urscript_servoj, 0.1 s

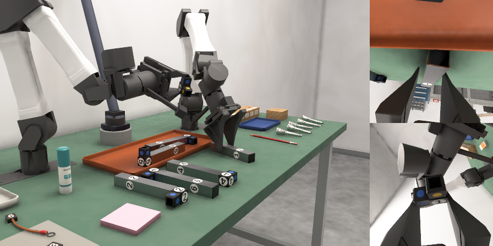R joints 43 -11 156 -63 39 -64, 256 31 1007, -8 99 9, -34 5 -94, 46. L joints 37 -5 138 12 105 21, 334 129 823, 60 -13 -79, 21 98 0, 41. Camera 868 -680 1103, -63 74 -22, 76 65 1
servoj([0.7503, -0.1966, 2.7303, -1.1013, 0.6734, -1.1197]) # right
rq_move(99) # right
servoj([0.6513, -0.0917, 2.4112, 0.2115, 1.8372, 0.3593]) # left
rq_move(116) # left

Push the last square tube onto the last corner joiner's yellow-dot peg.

rq_move(133) # right
servoj([0.6471, -0.0765, 2.4187, 0.1845, 1.8357, 0.3566]) # left
